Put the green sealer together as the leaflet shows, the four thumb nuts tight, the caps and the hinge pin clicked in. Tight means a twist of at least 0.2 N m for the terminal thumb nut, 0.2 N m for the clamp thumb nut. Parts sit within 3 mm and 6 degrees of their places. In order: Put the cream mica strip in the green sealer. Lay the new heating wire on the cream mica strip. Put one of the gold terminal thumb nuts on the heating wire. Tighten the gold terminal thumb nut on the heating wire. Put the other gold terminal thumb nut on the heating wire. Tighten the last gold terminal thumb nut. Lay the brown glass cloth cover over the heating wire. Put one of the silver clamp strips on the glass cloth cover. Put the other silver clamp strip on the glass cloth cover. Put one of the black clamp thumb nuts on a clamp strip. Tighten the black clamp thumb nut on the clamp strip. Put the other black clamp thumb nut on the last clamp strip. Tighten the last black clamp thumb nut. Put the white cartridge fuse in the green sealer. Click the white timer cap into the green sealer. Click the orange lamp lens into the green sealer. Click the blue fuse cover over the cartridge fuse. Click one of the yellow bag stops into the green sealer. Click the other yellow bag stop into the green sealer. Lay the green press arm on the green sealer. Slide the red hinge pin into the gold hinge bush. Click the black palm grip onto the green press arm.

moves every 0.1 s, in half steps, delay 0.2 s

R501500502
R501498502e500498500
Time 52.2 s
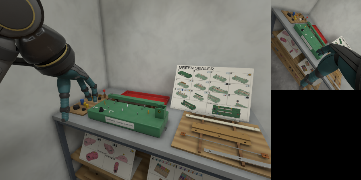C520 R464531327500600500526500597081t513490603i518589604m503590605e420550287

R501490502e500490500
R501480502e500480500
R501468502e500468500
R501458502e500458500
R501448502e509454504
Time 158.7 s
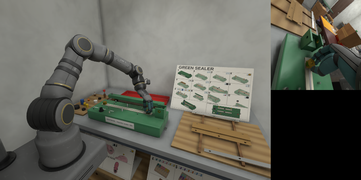C520 R511583415501600499542499409009t505529602i520553605m505548603e443502395

Ri498487496m500493498
R508498509503496501500t509509498i498491498m500497499
R508500509503492501500t509497501i499501499m500506501
R508500509503482501500t509489502i500506499m500512501
R509500506501470502500t509488502i500507499m501512501
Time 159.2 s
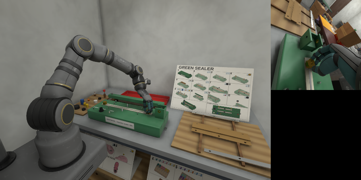C520 R511583415501600499541498409007t504531602i521553606m505548604e443502395

R507500503501446502500t509489502i499506500m501510501e488468470
R503500501500426500500t503494501i499503501m500504501
R500498500500410500500t500499500m500501500
R500500500500402500500m500499500
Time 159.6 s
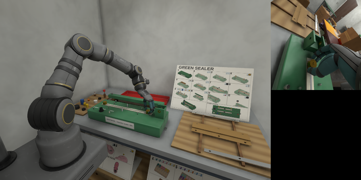C520 R512583416500600499554499416028t513519604i521560605m505560605e442500393

R500500500500400500500i500499500m500499500
R500500500501406502500
R498500501501432502500
hold
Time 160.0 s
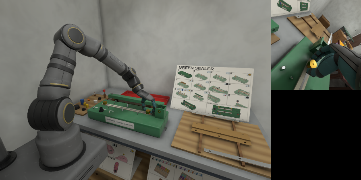C520 R513583416500600499589499455030t513518604i520561606m505561605e439492384

hold
hold
hold
Rt500502500i500496500m500497500
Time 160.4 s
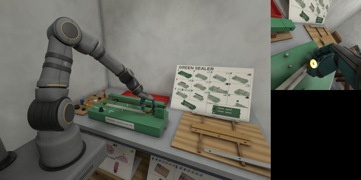C520 R512583416500600499599500483030t513518604i520560606m505560605e439488378

R502498499500502500500t500504500i500493500m500495500
R502500499500504500500m500495500
Rt500504500i500493499m500494499
R501500502500506500500t500504500i500498499m500495499
R500500500500510500500t500499500i499498499m500499500
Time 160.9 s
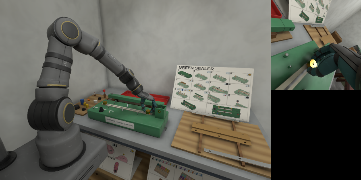C520 R512583416500600500598500482022t513521604i520555606m505556605e439488378

R500500500500524500500t500507498i499495499m500497499
R500500500500540500500t501515495i498491497m500493497
R501500502500572500500t501515496
R500498500500600500500i499491497m500492497
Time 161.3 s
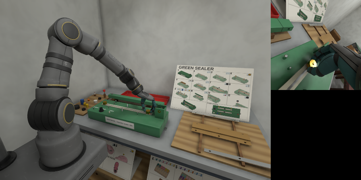C520 R512583416500600500597500476020t513522604i520554605m505555605e439489379

R500498500500622500500t503514496
R499500498500622500500i499493498m499492497
R497500499498590501500t505515496m499490496
Rt507517495m499488495
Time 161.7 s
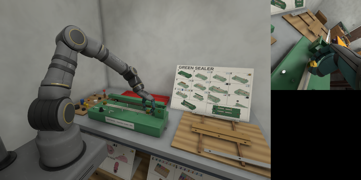C520 R513583416500600500575500433016t511524604i521551605m506555605e440495388

Rt509518494i497492498m499487494
Rt510519494m499486494
Rt511519494
Ri497491497
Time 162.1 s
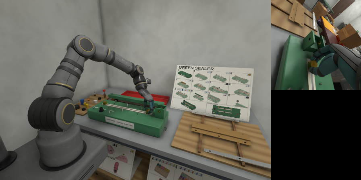C520 R513583417500600499544499410015t508525603i521550605m506555606e444502395

Rt506510497i499496498m499493497
Rt500500499i500500499m499500500
Rt500499500i500501500m500501500
Rt500498500i499502500m500501500
R496500498500500500500t500498500i499502500m500502499
Rt500497500i499502500m500503500
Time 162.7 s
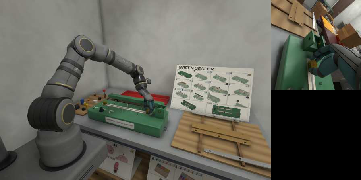C520 R513583417500600499543499410018t507524603i522551605m505557606e444502395

Rt502496501i499507500m500504500
Rt504497501i499507500m500502500
R502498499t504498501i499506500
Ri499501500
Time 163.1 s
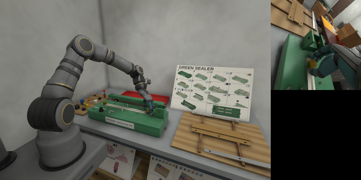C520 R512583416500600499543499410025t508521603i521556605m506560606e444502395

Rt502499500
hold
hold
R500496500
R500478500
